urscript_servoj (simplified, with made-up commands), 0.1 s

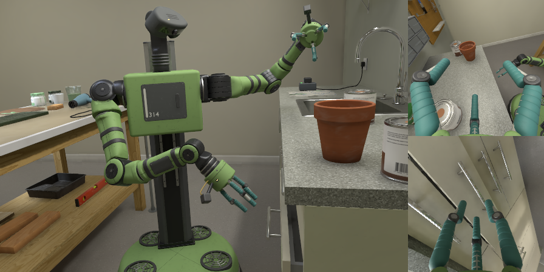R joints 33 -5 -56 93 -150 67 84, 439 222 95, 28 68 -68, -22 -65 -73, 42. L joints 98 127 -48 94 -34 84 -18, 240 502 545, 86 -42 -27, -34 -89 30, 102. Torso joints 516. Camera 1290 -9 515, -96 12 -23, 14 99 -6
right: servoj([0.5759, -0.0805, -0.9801, 1.6191, -2.6206, 1.1614, 1.4588])
right: rq_move(151)
left: servoj([1.7150, 2.2083, -0.8457, 1.6480, -0.6006, 1.4675, -0.3082])
left: rq_move(0)
set_torso([0.516])

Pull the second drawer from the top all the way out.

right: servoj([0.5760, -0.1077, -0.9751, 1.5361, -2.5926, 1.1143, 1.4351])
